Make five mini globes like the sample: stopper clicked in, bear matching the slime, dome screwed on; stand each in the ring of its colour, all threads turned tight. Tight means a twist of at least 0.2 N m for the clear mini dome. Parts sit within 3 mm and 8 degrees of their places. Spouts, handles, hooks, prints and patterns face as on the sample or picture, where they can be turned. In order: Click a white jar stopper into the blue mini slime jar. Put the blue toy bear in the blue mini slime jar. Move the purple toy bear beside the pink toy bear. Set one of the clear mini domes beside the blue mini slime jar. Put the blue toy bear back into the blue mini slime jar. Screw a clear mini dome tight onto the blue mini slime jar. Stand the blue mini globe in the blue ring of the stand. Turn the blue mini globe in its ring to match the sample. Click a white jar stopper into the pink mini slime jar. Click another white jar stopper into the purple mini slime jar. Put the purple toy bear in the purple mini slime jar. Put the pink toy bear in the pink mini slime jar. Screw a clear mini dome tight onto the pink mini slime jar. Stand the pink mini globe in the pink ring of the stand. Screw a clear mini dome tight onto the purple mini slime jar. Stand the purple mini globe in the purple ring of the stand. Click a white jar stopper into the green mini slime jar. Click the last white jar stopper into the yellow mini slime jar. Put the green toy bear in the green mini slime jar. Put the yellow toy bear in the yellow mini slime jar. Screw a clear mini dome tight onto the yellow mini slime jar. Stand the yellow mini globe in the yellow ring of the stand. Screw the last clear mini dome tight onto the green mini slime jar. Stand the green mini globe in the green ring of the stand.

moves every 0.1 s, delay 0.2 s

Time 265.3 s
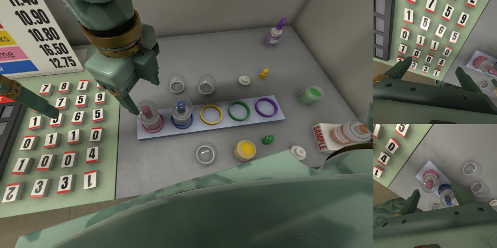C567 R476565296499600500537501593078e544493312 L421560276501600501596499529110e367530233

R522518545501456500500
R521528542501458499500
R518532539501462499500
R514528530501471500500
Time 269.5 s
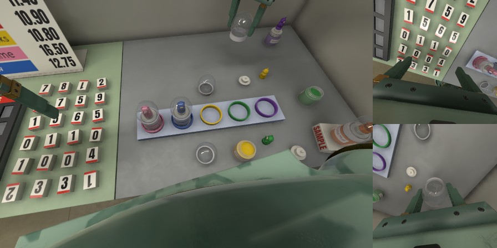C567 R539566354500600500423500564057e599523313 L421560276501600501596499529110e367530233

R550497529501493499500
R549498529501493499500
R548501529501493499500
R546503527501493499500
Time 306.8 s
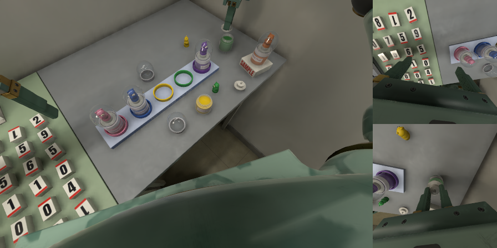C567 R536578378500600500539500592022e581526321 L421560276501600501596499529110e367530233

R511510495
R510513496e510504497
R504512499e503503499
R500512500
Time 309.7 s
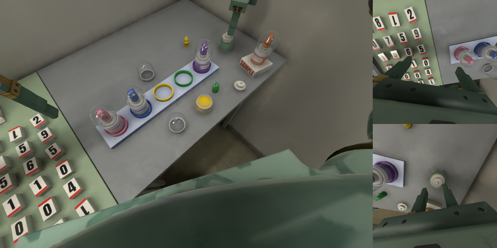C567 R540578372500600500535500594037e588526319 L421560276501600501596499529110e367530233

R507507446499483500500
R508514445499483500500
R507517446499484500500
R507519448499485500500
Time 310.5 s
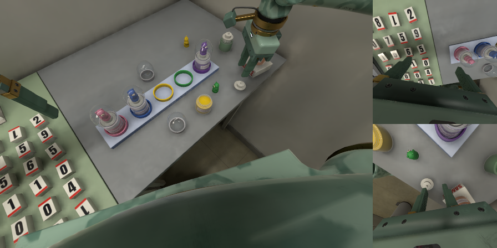C567 R546586331500600501492499600037e612530304 L421560276501600501596499529110e367530233

hold
hold
R500510499e498500501
R501520498
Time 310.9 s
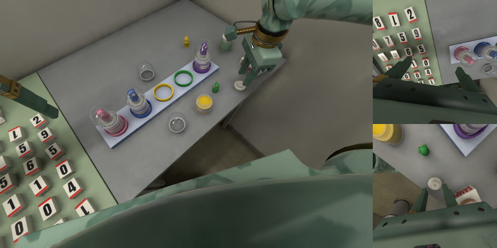C567 R546588327500600500487500599037e614531302 L421560276501600501596499529110e367530233

R501519498
R501513499
R500506500500500500500
hold
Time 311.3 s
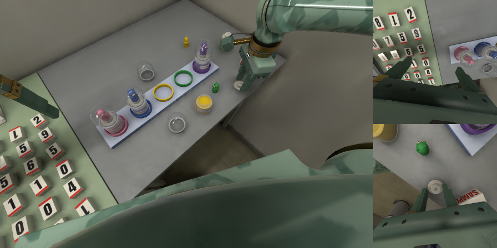C567 R546594327500600500487500599037e614533302 L421560276500600501596499529110e367531233

hold
hold
R500499500500500500463
hold
hold
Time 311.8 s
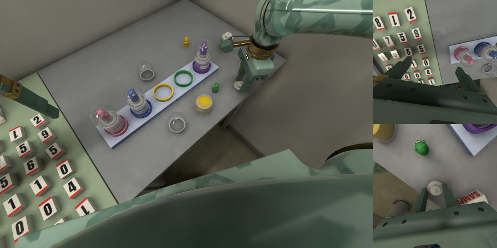C567 R546596327500600500487500599037e614534302 L421560276500600501596499529110e367530233

hold
R499497499
R498491498
R494482496
R486472491500499500500
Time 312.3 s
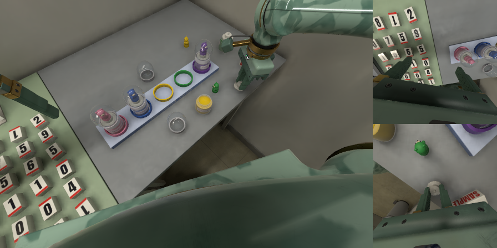C567 R546596327500600500487500599022e613533302 L421560276500600501596499529110e367530233

R476468485500497500500
R467468480500496500500
R460474476499496500500
R455482473499496500500
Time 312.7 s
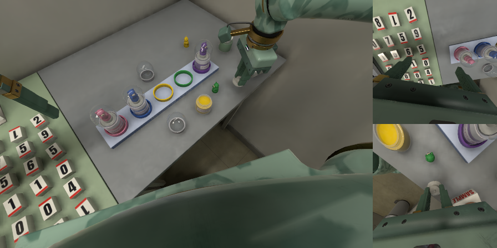C567 R540586324500600500485500599022e610529305 L421560276500600501596499529110e367530233

R454491472500496500500
R455498472500496500500
R462501477499496501500
R472502483499497501500
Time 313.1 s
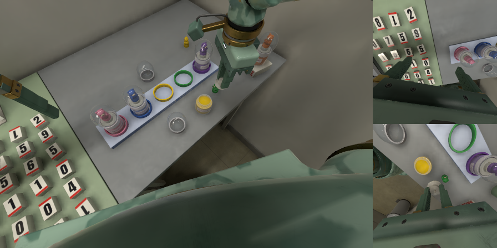C567 R522578313501600500480500598022e594521315 L421560276500600501596499529110e367530233

R484502490
hold
R499500499
hold
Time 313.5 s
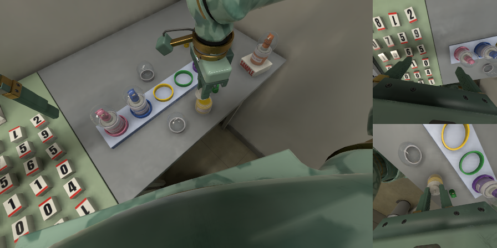C567 R511578306501600499475501597022e581519320 L421560276500600501596499529110e367530233

hold
R506505501
R511510503
R510513502
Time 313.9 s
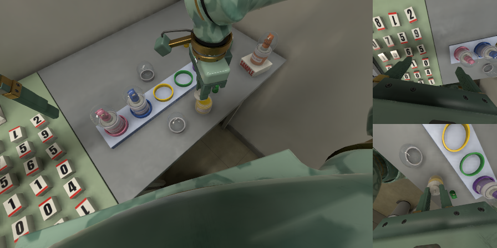C567 R510578306500600499476501597022e580519320 L421560276501600501596499529110e367530233

R504513501
R500512500501500500500
R500512499
R501511499
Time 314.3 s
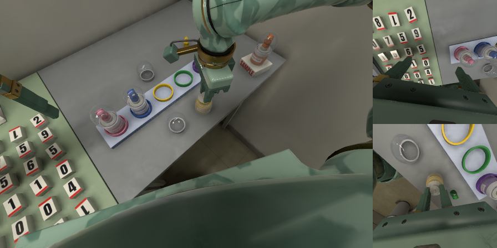C567 R513584307500600499476501597022e584523320 L421560276501600501596499529110e367531233

R501509499
R501511499
R501512499
hold
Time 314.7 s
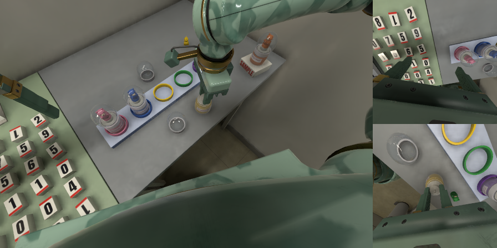C567 R513586307500600501476499597022e584525321 L421561276501600501596499529110e367531234

hold
R501506499
R501503499
R501502499
hold
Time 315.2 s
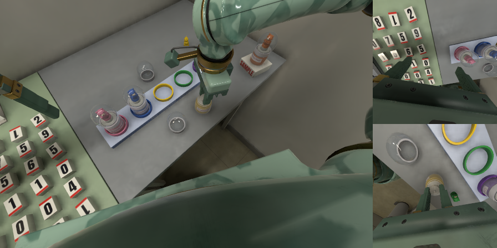C567 R513586307500600501476499597022e584525321 L421561276501600501596499529110e367531233

hold
R500500500500500500500
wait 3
R500500499500500500515
hold
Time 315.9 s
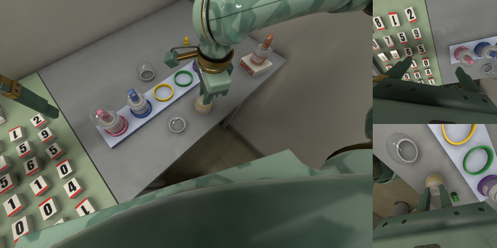C567 R513586307500600500476500597022e584525320 L421560276500600501596499529110e367530233

hold
R501499500
hold
R500496500
R500492499
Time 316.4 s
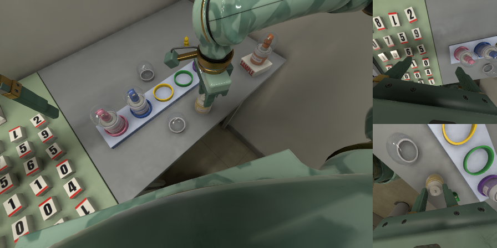C567 R513586307500600500476500597037e584525320 L421560276500600501596499529110e367530233

R503485502499498500500
R506480507499496500500
R511484516500494500500
R516493524500491500500
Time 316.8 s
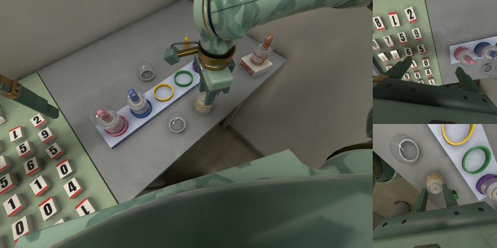C567 R513584307500600500475500597037e584523320 L421560276501600501596499529110e367530233

R520506529500489499500
R521515529500488499500
R517517523500490500500
R511513516501494500500
